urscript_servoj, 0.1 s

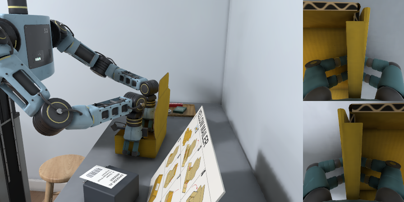R joints 36 7 -56 75 34 -92 -31, 452 -26 2, -3 0 -100, 17 98 0, 3, tips 19 -10 107, 19 9 106, -19 9 106, -19 -10 106. L joints 44 34 -63 78 55 -82 -63, 494 210 -1, -3 0 -100, 17 98 0, 6, tips 19 11 107, 19 -11 107, -19 -11 107, -19 11 107. Torso joints 743. Base. Camera 563 -949 501, -4 96 -28, 100 5 0
servoj([0.6307, 0.1282, -0.9746, 1.3065, 0.5948, -1.6129, -0.5328]) # right
rq_move(247) # right
set_thumb([0.019, -0.010, 0.107]) # right
set_index([0.019, 0.009, 0.106]) # right
set_middle([-0.019, 0.009, 0.106]) # right
set_ring([-0.019, -0.010, 0.106]) # right
servoj([0.7680, 0.5991, -1.0922, 1.3570, 0.9640, -1.4242, -1.0966]) # left
rq_move(242) # left
set_thumb([0.019, 0.011, 0.107]) # left
set_index([0.019, -0.011, 0.107]) # left
set_middle([-0.019, -0.011, 0.107]) # left
set_ring([-0.019, 0.011, 0.107]) # left
set_torso([0.743])
set_base([0.000, 0.000, 0.0000])

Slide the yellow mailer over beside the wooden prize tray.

servoj([0.6340, 0.1231, -0.9744, 1.2934, 0.5959, -1.6058, -0.5384]) # right
rq_move(255) # right
set_thumb([0.019, -0.004, 0.103]) # right
set_index([0.019, -0.001, 0.097]) # right
set_middle([-0.019, -0.002, 0.096]) # right
set_ring([-0.019, 0.001, 0.096]) # right
servoj([0.7713, 0.5898, -1.0953, 1.3421, 0.9613, -1.4227, -1.1004]) # left
rq_move(255) # left
set_thumb([0.019, 0.008, 0.105]) # left
set_index([0.019, -0.009, 0.105]) # left
set_middle([-0.019, -0.008, 0.104]) # left
set_ring([-0.019, 0.008, 0.105]) # left
set_base([0.007, 0.000, 0.0041])
